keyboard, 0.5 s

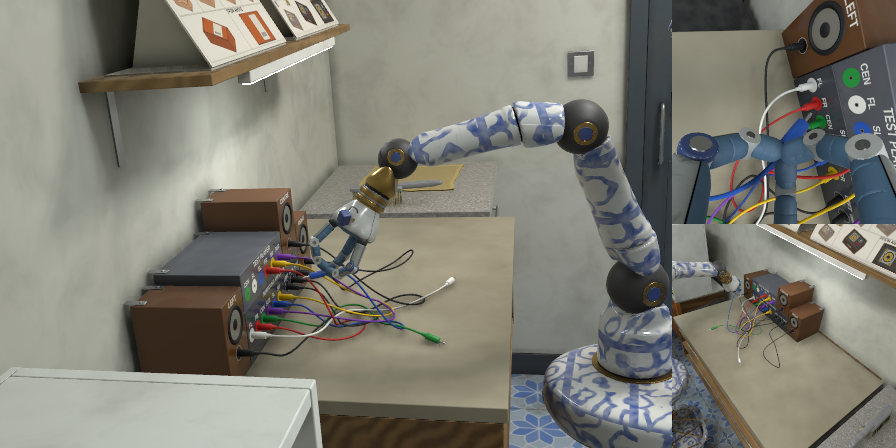R -65 524 1352, -60 78 -15, -52 -24 82, 1, tips 0 -10 132, 6 3 130, -7 6 133. Base. Camera 687, -3 30 95, 100 8 0

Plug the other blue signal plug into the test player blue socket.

> a58 f14 w45 k1 e26 j2 x1
